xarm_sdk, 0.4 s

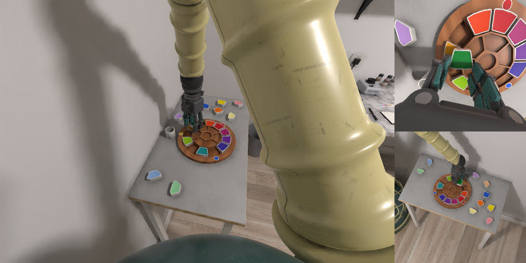R 696 -186 78, 1 -1 -100, -90 -44 0, 48. Base. Camera 128 -25 608, 68 -22 -70, -30 -95 0
arm.set_servo_cartesian([696.4, -186.3, 77.6, -179.9, -0.4, -63.7])
arm.set_gripper_position(366)
base.move(0.0, 0.0, 0.0)

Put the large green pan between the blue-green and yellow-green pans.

arm.set_servo_cartesian([615.6, -145.7, 74.3, -180.4, -0.2, -73.9])
arm.set_gripper_position(307)
